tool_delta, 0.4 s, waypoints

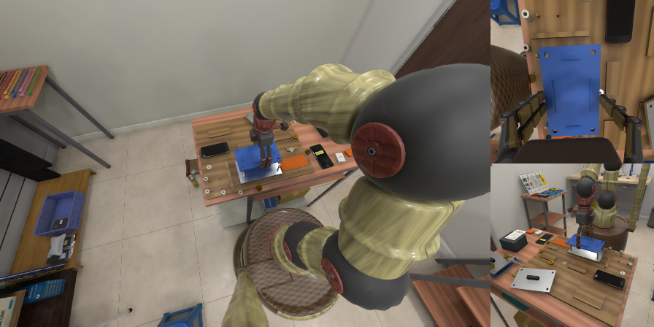R 66 659 402, 0 100 0, -26 0 97, 111. Camera 761, 0 88 47, 100 0 0

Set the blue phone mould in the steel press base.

R502476502500501500491
